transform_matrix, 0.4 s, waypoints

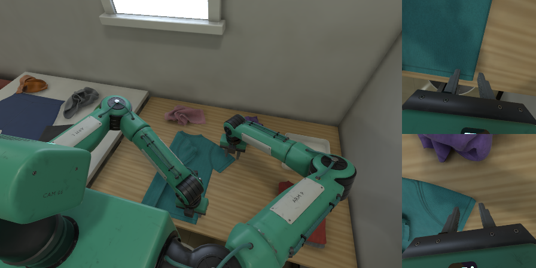R 608 -207 40, 0 0 -100, -1 -100 0, 42. L 308 -114 42, 0 1 -100, -1 -100 -1, 39. Base. Camera 50 -264 871, 60 22 -77, 28 -96 -5
right matrix: 1.000 -0.007 -0.001 0.608 -0.007 -1.000 -0.002 -0.207 -0.001 0.002 -1.000 0.040; gripper: 0.042
left matrix: 1.000 -0.005 0.001 0.308 -0.005 -1.000 0.009 -0.114 0.000 -0.009 -1.000 0.042; gripper: 0.039
base: 0.000 0.000 0.000

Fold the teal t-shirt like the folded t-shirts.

right matrix: 1.000 -0.006 0.000 0.608 -0.006 -1.000 -0.001 -0.207 0.000 0.001 -1.000 0.015
left matrix: 1.000 -0.006 0.001 0.308 -0.006 -1.000 0.009 -0.115 0.001 -0.009 -1.000 0.017
